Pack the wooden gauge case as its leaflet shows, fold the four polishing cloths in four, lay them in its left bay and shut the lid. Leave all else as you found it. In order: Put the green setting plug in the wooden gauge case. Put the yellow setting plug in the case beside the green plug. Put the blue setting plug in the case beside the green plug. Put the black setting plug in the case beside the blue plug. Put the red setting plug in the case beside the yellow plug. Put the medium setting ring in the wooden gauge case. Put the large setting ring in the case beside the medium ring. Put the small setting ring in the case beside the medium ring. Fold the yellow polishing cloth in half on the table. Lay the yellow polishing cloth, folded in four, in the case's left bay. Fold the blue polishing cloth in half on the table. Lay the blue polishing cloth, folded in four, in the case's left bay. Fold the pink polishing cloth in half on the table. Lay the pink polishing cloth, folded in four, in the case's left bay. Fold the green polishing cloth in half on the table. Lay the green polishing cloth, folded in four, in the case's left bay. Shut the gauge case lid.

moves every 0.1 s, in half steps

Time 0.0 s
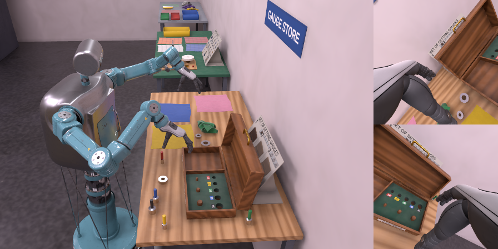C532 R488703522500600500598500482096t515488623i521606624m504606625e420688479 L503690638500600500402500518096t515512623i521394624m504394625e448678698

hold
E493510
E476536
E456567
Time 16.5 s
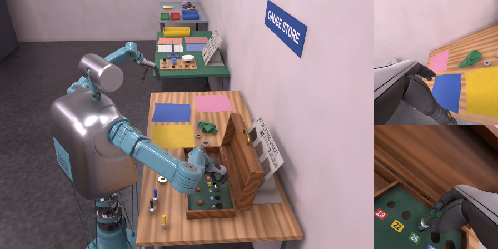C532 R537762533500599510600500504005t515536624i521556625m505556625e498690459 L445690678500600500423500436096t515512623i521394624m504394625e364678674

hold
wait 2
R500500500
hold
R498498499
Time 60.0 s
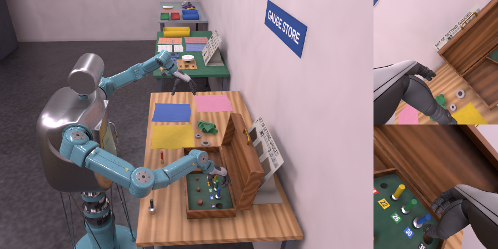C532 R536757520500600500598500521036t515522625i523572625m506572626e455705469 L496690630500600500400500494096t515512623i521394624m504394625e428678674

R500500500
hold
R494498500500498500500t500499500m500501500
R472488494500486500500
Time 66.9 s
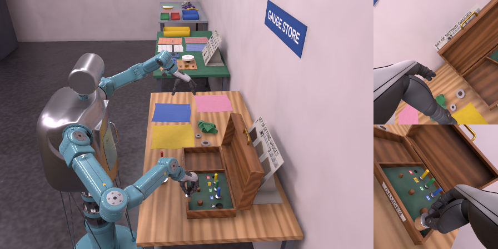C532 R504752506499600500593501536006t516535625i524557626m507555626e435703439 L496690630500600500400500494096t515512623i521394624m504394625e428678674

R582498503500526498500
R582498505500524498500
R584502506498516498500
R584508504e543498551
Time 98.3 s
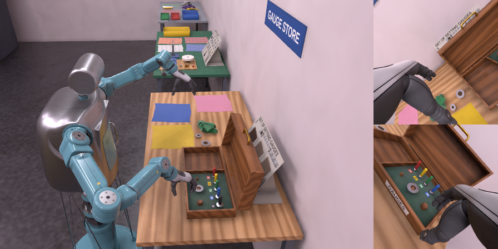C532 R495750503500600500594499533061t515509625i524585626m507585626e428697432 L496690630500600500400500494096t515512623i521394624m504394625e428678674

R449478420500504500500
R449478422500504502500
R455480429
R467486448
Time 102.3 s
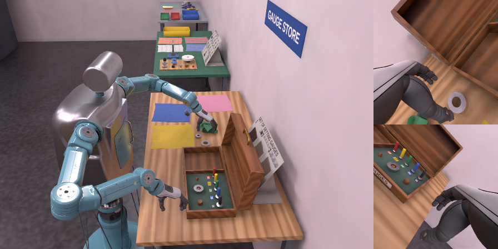C532 R484743473500600500599500514061t515509625i524585626m507585626e401684426 L529759638500600500401500517076t515499625i521407626m504408625e446700683

L504564502
L502540502
L502518500
hold
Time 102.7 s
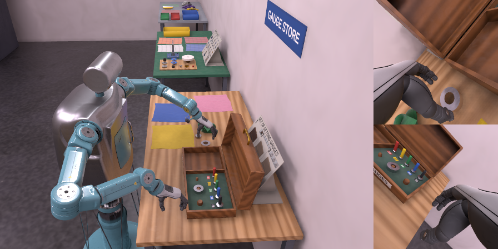C532 R484743473500600500599500514061t515509625i524585626m507585626e401684426 L530768639500600500401500517076t515499625i521407626m504408625e446704681

L500500500
hold
hold
L500508500
L500518500
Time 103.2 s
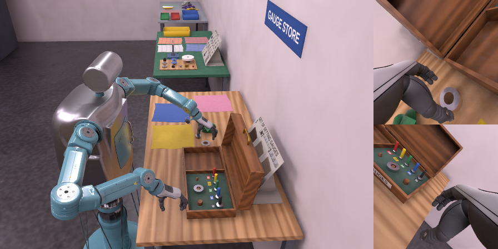C532 R484743473500600500599500514061t515509625i524585626m507585626e401684426 L530770639500600500401500517076t515499625i521407626m504408625e446704681

L500530500
L500538500
L500542500
L498538500
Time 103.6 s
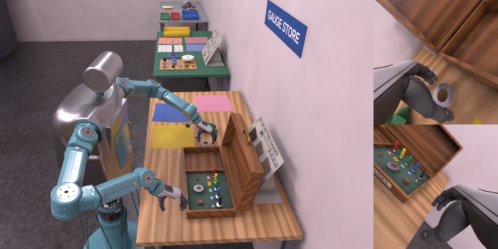C532 R484743473500600500599500514061t515509625i524585626m507585626e401684426 L530777639500600500401500517076t515499625i521407626m504408625e446707679

L498530502e504506496
L500518500
L502508500
hold
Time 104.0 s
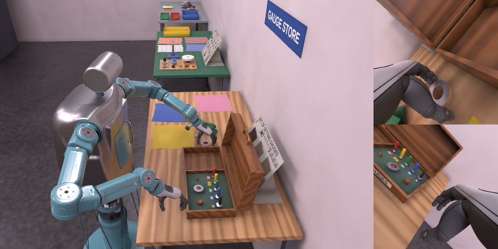C532 R484743473500600500599500514061t515509625i524585626m507585626e401684426 L530781639500600500401500517076t515499625i521407626m504408625e447708678

hold
Lt500499500i500501500m500503500
Lt500496500i500503500m500505500
Lm500505500
Li500503500m500505500
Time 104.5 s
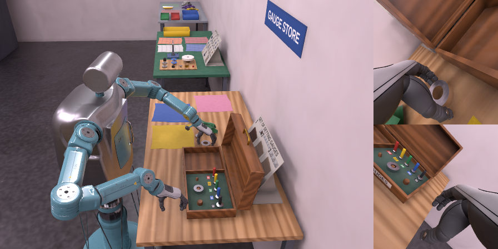C532 R484743473500600500599500514061t515509625i524585626m507585626e401684426 L530781639500600500401500517070t515496625i521410626m504412625e447708678

Lt500497500i500503500m500505500
Lt500497500i500503500m500505500
Lt500497500i500503500m500505500
Lt500497500i500503500m500505500
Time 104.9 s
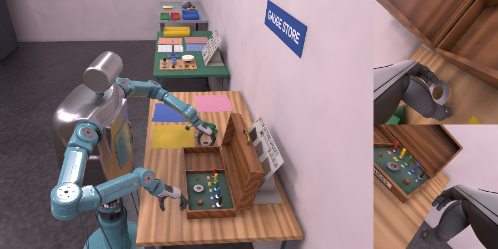C532 R484743473500600500599500514061t515509625i524585626m507585626e401684426 L530781639500600500401500517061t515493625i521413626m504418625e447708678

Lt500497500i500503500m500505500
Lt500496500i500503500m500505500
Li500503500m499500500
Lt500496500i500504500m500499500
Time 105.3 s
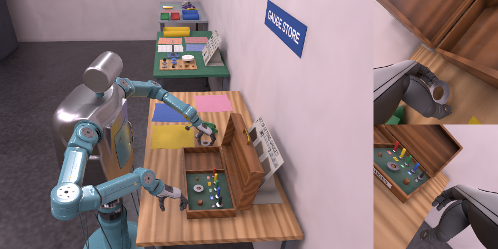C532 R484743473500600500599500514061t515509625i524585626m507585626e401684426 L530781639500600500401500517055t516490625i521417626m504421626e447708678

Lt500501500i500504500
Li500504500
Li500505500
Li500501500
Lt500494499i500503499m500502499
Lt500487499i500507499m500504499
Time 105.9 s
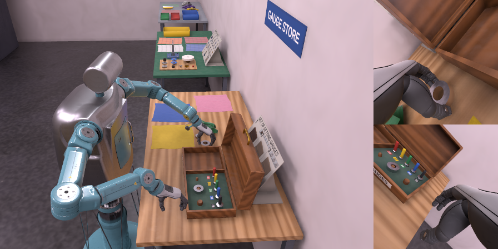C532 R484743473500600500599500514061t515509625i524585626m507585626e401684426 L530781639500600500401500517054t515490625i521421626m504420625e447708678

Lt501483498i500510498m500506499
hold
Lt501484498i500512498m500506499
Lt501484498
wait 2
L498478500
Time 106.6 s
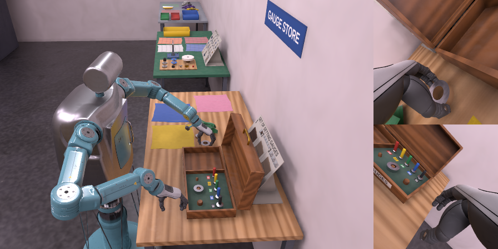C532 R484743473500600500599500514061t515509625i524585626m507585626e401684426 L530781639500600500401500517050t515487624i522422625m504423625e447708678

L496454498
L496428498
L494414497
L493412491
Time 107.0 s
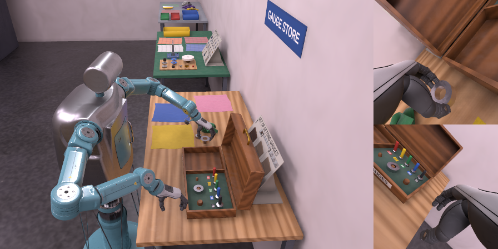C532 R484743473500600500599500514061t515509625i524585626m507585626e401684426 L529768638500600500401500516049t515487624i522422625m504424625e445703682

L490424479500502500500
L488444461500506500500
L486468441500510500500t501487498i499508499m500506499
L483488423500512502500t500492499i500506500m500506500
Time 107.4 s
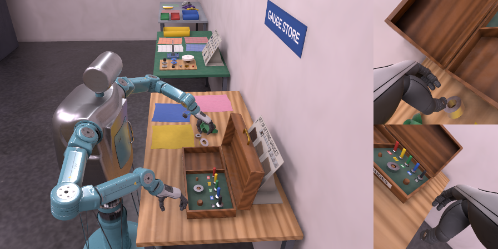C532 R484743473500600500599499514061t515509625i524585626m507585626e401684426 L526756631501600500402501520026t516472622i521434623m504428624e446700682

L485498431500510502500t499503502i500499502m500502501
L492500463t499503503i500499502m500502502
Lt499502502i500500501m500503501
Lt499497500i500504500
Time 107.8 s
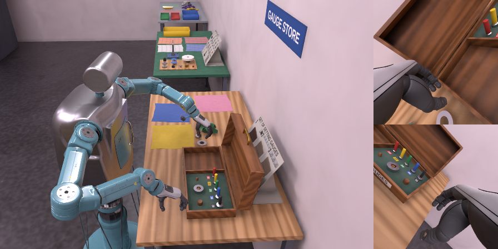C532 R484743473500600500599500514061t515509625i524585626m507585626e401684426 L524755622500600500403500524023t515472625i521434625m504432625e449702680

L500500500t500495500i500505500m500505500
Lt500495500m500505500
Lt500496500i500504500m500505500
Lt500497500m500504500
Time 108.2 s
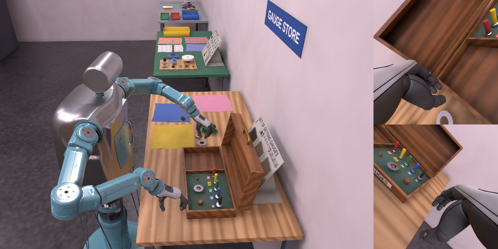C532 R484743473500600500599500514061t515509625i524585626m507585626e401684426 L524755622500600500403500524013t515467624i521439625m504438625e449702680

Lt499504501i501495502m500499501
Lt499520503i501481503m500485503
Lt500532502i502465502m501473503
Lt501537499i502467500m502461500
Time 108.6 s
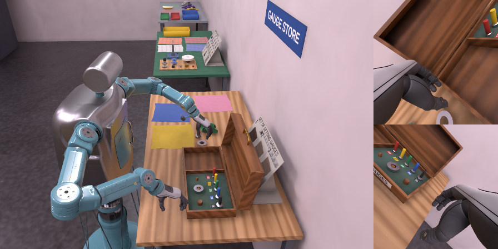C532 R484743473500600500599500514061t515509625i524585626m507585626e401684426 L524755622500600500403500524042t514482627i522423629m504427628e449702680

Lt501527497i501478498m502471499
Lt500518496i501485496
Lm501490497
hold
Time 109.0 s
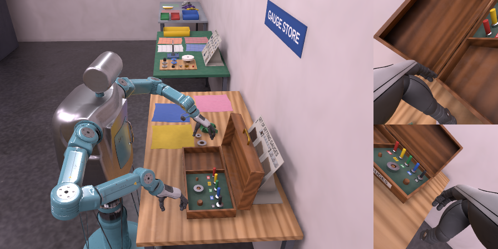C532 R484743473500600500599500514061t515509625i524585626m507585626e401684426 L524755622500600500403500524096t515510624i524398626m506398627e449702680

L500502504t500495501i500501500m500499499
L499506514t500490501i500507500m500508500
L499512526500498500500t500495501i500504500m500501500
L498518540t500495501i500499500m500502500
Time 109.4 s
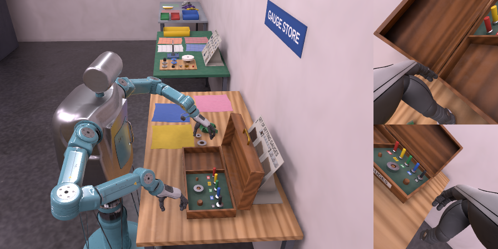C532 R484743473500600500599500514061t515509625i524585626m507585626e401684426 L524756624500600500403500524088t515504625i523403627m506399626e448702681

L499522550500498500500t500499500i500498499m500502500
L499526554500498500500t500497500i500503500m500505500
L499528552i500501499m500505500
L498534542500498500500i500502498m500505500
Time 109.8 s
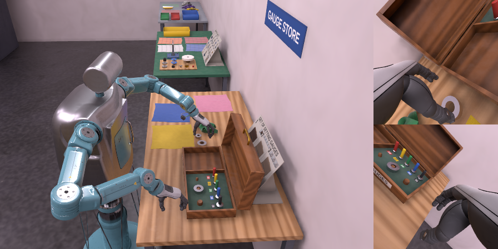C532 R484743473500600500599499514061t515509625i524585626m507585626e401684426 L524762635500600500403500523082t515501625i523407628m506402625e443700684

L499540530t500497500i500492498m500502500
L500552518t500490501i500498499m500504500
L501560508t500500499i500497499m500501500
L500560502t500502499i500502499
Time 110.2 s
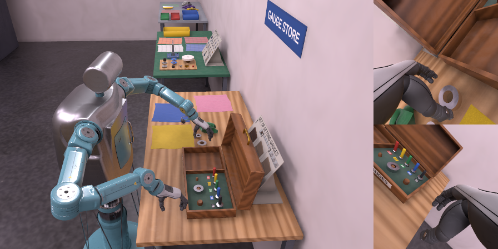C532 R484743473500600500599500514061t515509625i524585626m507585626e401684426 L524772640500600500402500522076t515495625i523402626m506406625e442703684

L500550500i501502499
L500538500t500503500i501503500
L500526500i500502500
hold
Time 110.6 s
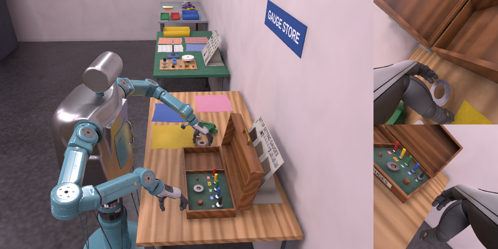C532 R484743473500600500599500514061t515509625i524585626m507585626e401684426 L524781640500600500402500522080t515501624i524405626m506406625e443707682

hold
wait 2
Lt500498500i500502500m500503500
Lt500495500i500504500m500505500
Li500504500
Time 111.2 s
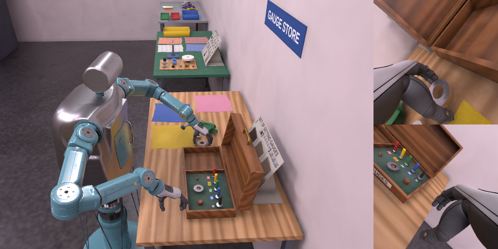C532 R484743473500600500599500514061t515509625i524585626m507585626e401684426 L524781640500600500402500522074t515498624i523408626m506409625e443707682

Lt500496500i500504500m500505500
Lt500496500i500504500m500505500
Lt500496500i500504500m500505500
Lt500496500i500504500m500505500
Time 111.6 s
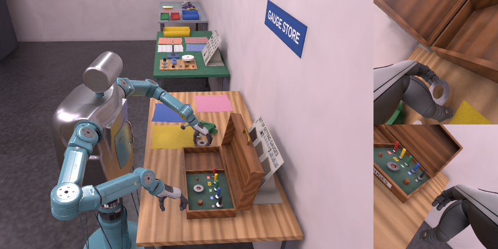C532 R484743473500600500599500514061t515509625i524585626m507585626e401684426 L524781640500600500402500522065t515494624i523413625m506415625e443707682

Lt500496500i500504500m500505500
Lt500496500i500505500m500505500
Lt500496500i500505500m500505500
Lt500496500i500505500m500505500
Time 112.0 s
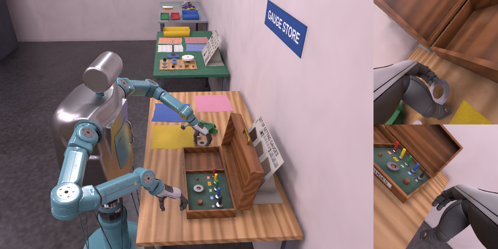C532 R484743473500600500599500514061t515509625i524585626m507585626e401684426 L524781640500600500402500522054t515489624i523419625m506420626e443707682

Lt500496500i500505500m500502500
Lt500501500i500505500m500500499
Lt500491500i500504500m500505499
Lt501481498i500508499m500510498
Lt502471495i499511498m500513497
Lt502473495i499512498
Lt502472494i499513498m500514496
Li499514498
hold
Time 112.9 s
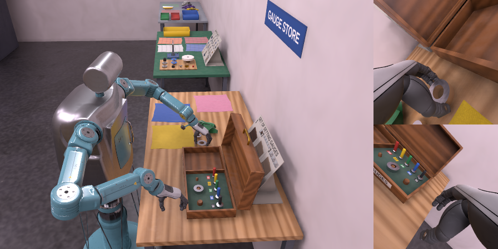C532 R484743473500600500599500514061t515509625i524585626m507585626e401684426 L524781640500600500402500522050t516487624i524421625m507422625e443707682

hold
L500498500
L500494500
L500490500
L502484500
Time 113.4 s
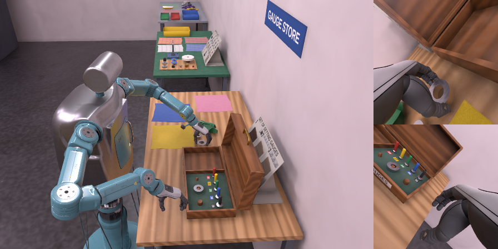C532 R484743473500600500599500514061t515509625i524585626m507585626e401684426 L524780640500600500402500522050t516487624i525421625m507422625e443707682

L502482498
L500482498
L500478500
L500476502
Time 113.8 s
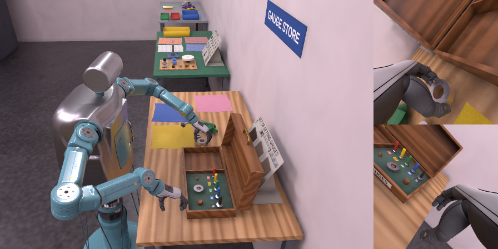C532 R484743473500600500599500514061t515509625i524585626m507585626e401684426 L524776640500600500402500522050t516487624i525421625m507422625e442706683

L500484500
hold
hold
L498480498
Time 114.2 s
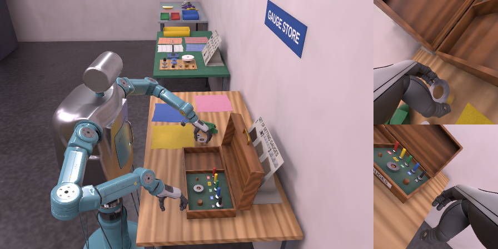C532 R484743473500600500599500514061t515509625i524585626m507585626e401684426 L524775640500600500402500522050t516487624i525421625m507422625e442705683

L496462496
L493446495
L491444489
L489450473500502500500
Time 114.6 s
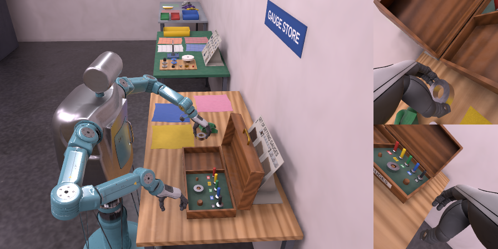C532 R484743473500600500599500514061t515509625i524585626m507585626e401684426 L522765638500600500402500522050t516487624i525421625m507422625e441701685

L488464459500504498500e508490499
L488480443500508500500e517500490
L489490431500510500500
L491496425498510500500
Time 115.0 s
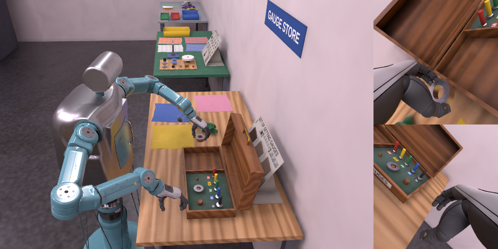C532 R484743473500600500599500514061t515509625i524585626m507585626e401684426 L520761625501600500404500528050t516487624i525421625m507422625e444701683

L491498425498508500500
L489498425500508500500
L489498425500510500500
L489498427500510500500
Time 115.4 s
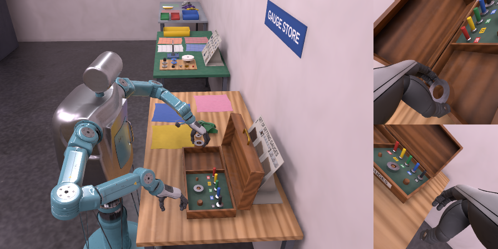C532 R484743473500600500599500514061t515509625i524585626m507585626e401684426 L518761610500600500406500534050t516487624i525421625m507422625e450707677

L489498427500510500500
L489498425500508500500
L489498425500508500500e532518459
L489498427500510500500e532514459
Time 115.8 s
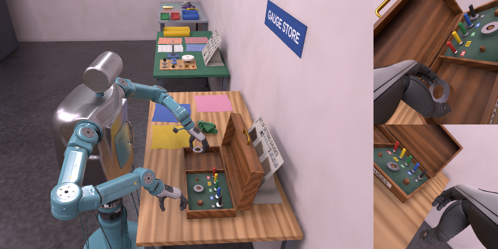C532 R484743473500600500599500514061t515509625i524585626m507585626e401684426 L515761594500600500408500540050t516487624i525421625m507422625e456712669

L491498427500510500500e530516457
L489498427498508500500t503473495i498514498e530518453
L491498425498508500500e527516451
L491498427500510500500
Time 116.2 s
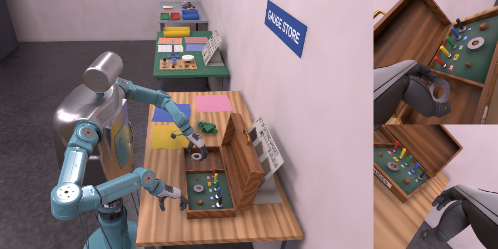C532 R484743473500600500599500514061t515509625i524585626m507585626e401685426 L513761578500600500411500546050t516487625i524421625m507422625e462715659

L493498426500510500500
L495498426500510500500
L499498426500508498500
L501498426500508498500
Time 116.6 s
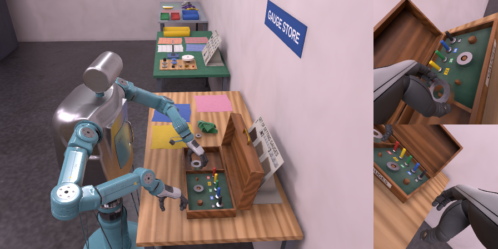C532 R484743473500600500599500514061t515509625i524585626m507585626e401684426 L513761563501600500414501551050t517487625i524421625m507422625e467718647

L503500425500508500500
L505500425500508500500
L505498425498508500500e520494436
L505498425498510500500
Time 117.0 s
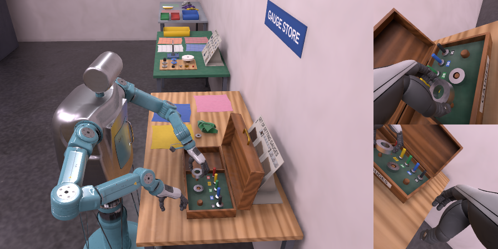C532 R484743473500600500599500514061t515509625i524585626m507585626e401685426 L513761549500600500417500556050t517487625i524421625m507422625e471718633

L505500425500510500500
L505500425500508498500
L505498425500508498500
L505498425498508500500t501472494i498514498
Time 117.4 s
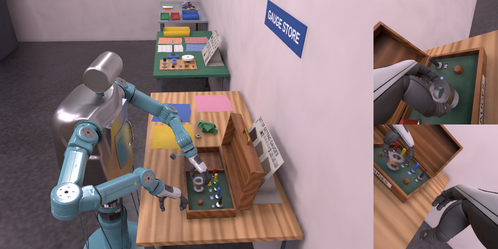C532 R484743473500600500599500514061t515509625i524585626m507585626e401685426 L514762531500600500421500562050t517487625i524421625m507422625e473717618

L505498425500508500500
L505502423500508498500e501476426
L502506421500508498500e501464426
L504512437498506500500e500466438
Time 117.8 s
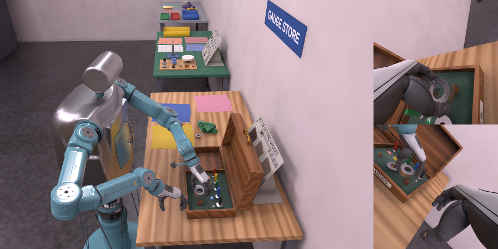C532 R484743473500600500599500514061t515509625i524585626m507585626e401684426 L515763517501600500425500566050t516487625i524421625m507422625e473712602

L504522457498506500500e498478454
L502526480e495494472
L501524492e493504487
L500514498e495506494
